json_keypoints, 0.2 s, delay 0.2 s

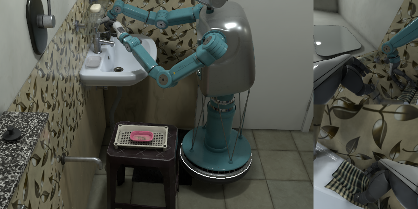R 767 -343 863, 5 -1 -100, 98 -18 5, 62, tips 15 8 125, 21 85 126, 4 85 125. L 667 -133 986, 62 -64 -45, -32 32 -89, 34, tips 15 -22 124, 21 -71 125, 4 -71 125. Base. Camera 286 1817 1849, 5 -82 -58, -100 -6 1
{"right": {"points": [760.2, -342.3, 982.5, 726.5, -336.0, 860.5, 806.7, -351.0, 864.9], "thumb": [15.1, 8.4, 124.5], "index": [21.1, 84.9, 125.6], "middle": [4.2, 85.3, 125.3]}, "left": {"points": [591.9, -56.6, 1040.5, 657.9, -124.4, 961.9, 675.2, -141.9, 1010.2], "thumb": [14.8, -22.2, 124.1], "index": [21.1, -71.3, 125.3], "middle": [4.1, -71.4, 125.1]}, "base": [0.0, 0.0, 0.000]}

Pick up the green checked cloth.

{"right": {"points": [761.5, -346.9, 962.1, 727.7, -340.5, 840.1, 808.1, -355.5, 844.5], "thumb": [15.3, 8.1, 124.6], "index": [21.0, 85.1, 125.6], "middle": [4.1, 85.1, 125.3]}, "left": {"points": [592.1, -56.6, 1040.3, 658.1, -124.4, 961.8, 675.3, -141.8, 1009.8], "thumb": [14.6, -22.2, 124.1], "index": [21.1, -72.1, 125.5], "middle": [4.1, -70.8, 125.2]}, "base": [-0.1, 0.2, 0.000]}
